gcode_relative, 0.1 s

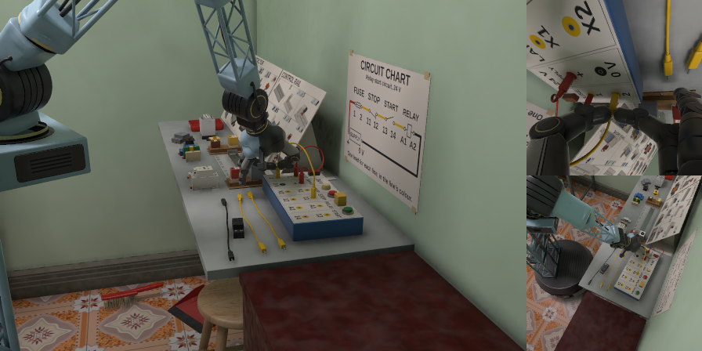R 683 -129 79, 57 27 -78, -62 76 -19, 3, tips 0 -17 160, 30 98 175, 0 9 160, -30 106 171. Camera -226 -1225 565, 58 74 -34, 79 -62 0

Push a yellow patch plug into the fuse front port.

G91 G1 X0.2 Y1.0 Z-0.5 A0.2 B0.2 C0.0 S0.0
M100 (thumb) 0.0 -8.5 3.5
M100 (index) 0.0 7.3 -4.7
M100 (middle) 0.0 13.0 5.5
M100 (ring) 0.0 4.1 -2.6
